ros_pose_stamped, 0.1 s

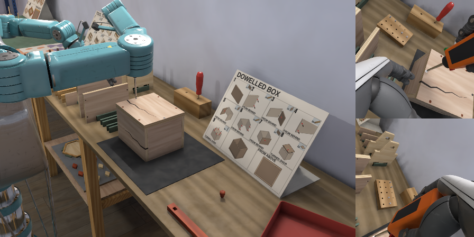R 548 -20 307, 4 -2 -100, 92 38 3, 36, tips 14 22 124, 21 72 125, 3 73 125. L 455 35 254, -10 -90 -43, -71 -24 66, 96, tips 15 12 123, 21 -106 124, 4 -106 125. Base. Camera -194 -1027 739, 61 63 -48, 72 -69 1
right_pose: {position: {x: 0.5482, y: -0.0198, z: 0.3071}, orientation: {x: 0.556, y: 0.831, z: 0.001, w: 0.022}}
right_gripper: {position: 0.0356}
right_thumb: {thumb_x: 0.0142, thumb_y: 0.0218, thumb_z: 0.1241}
right_index: {index_x: 0.0207, index_y: 0.0719, index_z: 0.1253}
right_middle: {middle_x: 0.0032, middle_y: 0.0729, middle_z: 0.1254}
left_pose: {position: {x: 0.4554, y: 0.0352, z: 0.2541}, orientation: {x: 0.769, y: -0.353, z: 0.166, w: 0.506}}
left_gripper: {position: 0.0960}
left_thumb: {thumb_x: 0.0154, thumb_y: 0.0122, thumb_z: 0.1230}
left_index: {index_x: 0.0211, index_y: -0.1060, index_z: 0.1241}
left_middle: {middle_x: 0.0041, middle_y: -0.1063, middle_z: 0.1254}
base: {forward: 0.0000, left: 0.0000, turn_left: 0.000}

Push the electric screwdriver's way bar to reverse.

right_pose: {position: {x: 0.5482, y: -0.0198, z: 0.2991}, orientation: {x: 0.556, y: 0.831, z: 0.001, w: 0.022}}
right_gripper: {position: 0.0207}
right_thumb: {thumb_x: 0.0182, thumb_y: 0.0578, thumb_z: 0.1111}
right_index: {index_x: 0.0201, index_y: 0.0463, index_z: 0.1172}
right_middle: {middle_x: 0.0037, middle_y: 0.0598, middle_z: 0.1213}
left_pose: {position: {x: 0.4552, y: 0.0352, z: 0.2542}, orientation: {x: 0.769, y: -0.353, z: 0.166, w: 0.507}}
left_gripper: {position: 0.0959}
left_thumb: {thumb_x: 0.0158, thumb_y: 0.0120, thumb_z: 0.1235}
left_index: {index_x: 0.0213, index_y: -0.1061, index_z: 0.1244}
left_middle: {middle_x: 0.0040, middle_y: -0.1068, middle_z: 0.1254}
base: {forward: 0.0001, left: -0.0001, turn_left: 0.000}
